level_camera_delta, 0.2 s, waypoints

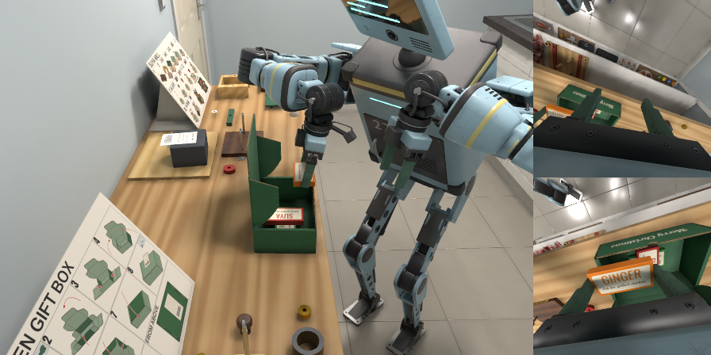R 78 605 928, -21 98 0, -5 -1 -100, 98. L 270 544 811, -22 97 -5, 18 -1 -98, 70. Base. Camera 729, -2 56 83, 100 4 0

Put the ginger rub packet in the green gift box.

R474510436499499500497 L500500500500499500500 B500500500
